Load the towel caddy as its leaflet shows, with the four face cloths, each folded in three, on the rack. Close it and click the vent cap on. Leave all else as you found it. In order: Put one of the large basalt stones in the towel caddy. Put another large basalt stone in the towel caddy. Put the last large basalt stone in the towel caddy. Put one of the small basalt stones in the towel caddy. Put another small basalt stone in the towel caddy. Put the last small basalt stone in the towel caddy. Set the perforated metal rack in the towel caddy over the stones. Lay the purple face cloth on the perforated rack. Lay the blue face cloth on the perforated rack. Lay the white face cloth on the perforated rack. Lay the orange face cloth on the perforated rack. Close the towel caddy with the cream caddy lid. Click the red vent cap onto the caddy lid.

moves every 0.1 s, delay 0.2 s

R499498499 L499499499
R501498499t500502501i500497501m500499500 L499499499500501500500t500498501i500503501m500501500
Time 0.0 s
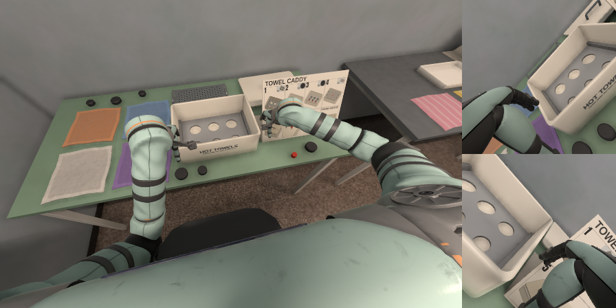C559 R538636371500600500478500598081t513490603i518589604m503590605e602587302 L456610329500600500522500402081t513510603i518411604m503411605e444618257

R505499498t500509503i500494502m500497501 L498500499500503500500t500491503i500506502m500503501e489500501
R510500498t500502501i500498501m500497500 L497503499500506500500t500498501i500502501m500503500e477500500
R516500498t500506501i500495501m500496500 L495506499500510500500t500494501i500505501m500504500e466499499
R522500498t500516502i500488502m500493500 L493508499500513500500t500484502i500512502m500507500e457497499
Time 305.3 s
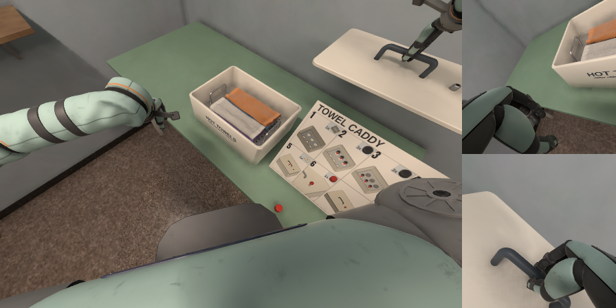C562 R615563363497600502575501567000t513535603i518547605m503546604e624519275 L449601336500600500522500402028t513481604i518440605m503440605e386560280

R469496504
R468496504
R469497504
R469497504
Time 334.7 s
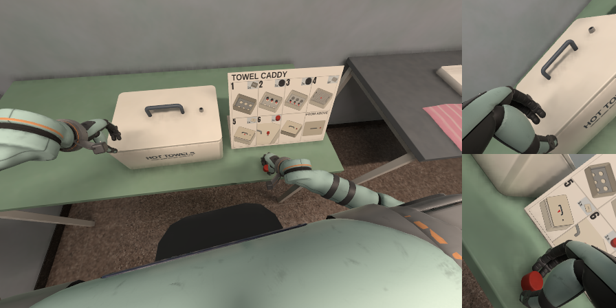C562 R538651320500600500469500595028t513518604i518559605m504559605e611600261 L420599315500600499514499401028t513481604i518440605m503440605e366546244

Rt500504500i500496500m500495500
Rt500499500i500496500m500499500
Rt500501500i499500500
Rt501512497i499495498m500497498
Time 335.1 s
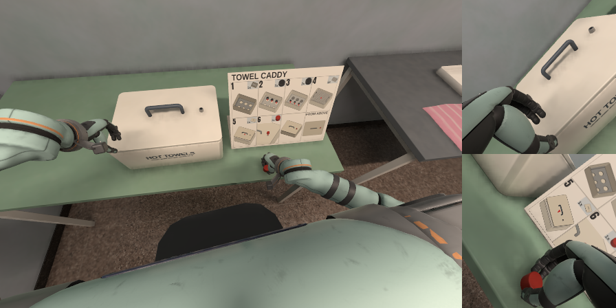C562 R538651320500600500469500595021t513521605i518555605m503554606e611600261 L420599315500600499514499401028t513481604i518440605m503440605e366546244

Rt502522493i499490496m500493497
Rt501519494
Ri500489497m500493498
hold
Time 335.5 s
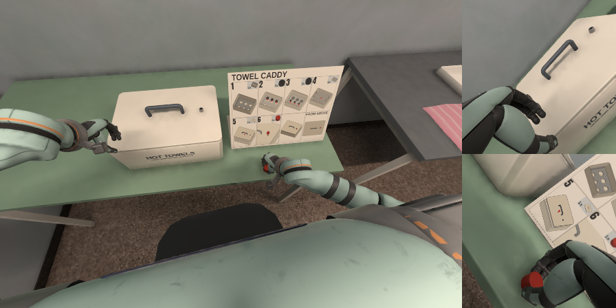C562 R539651320500600500469500595017t514524604i517554605m503554605e611600261 L420599315500600499514499401028t513481604i518440605m503440605e366546244

hold
hold
hold
hold
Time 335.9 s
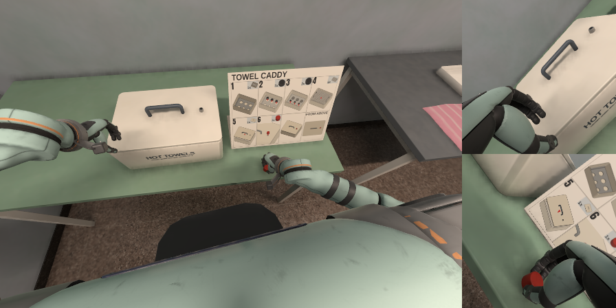C562 R538651320500600500469500595016t513525604i518553605m503553605e611600261 L420599315500600499514499401028t513481604i518440605m503440605e366546244

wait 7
R501495500
R501490500
R500483501
R500477502e503495508
R498471503t499515495m501493497e502496512
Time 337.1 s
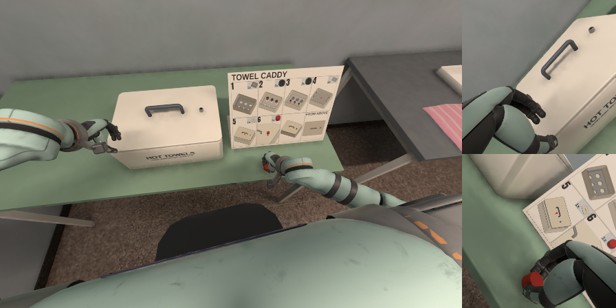C562 R539647320500600500469500595016t513525604i518553605m503553605e612599262 L420599315500600499514499401028t513481604i518440605m503440605e366546244

R494468504e498499514
R490468505e493503517
R487469507e488505520
R486470508e485507523
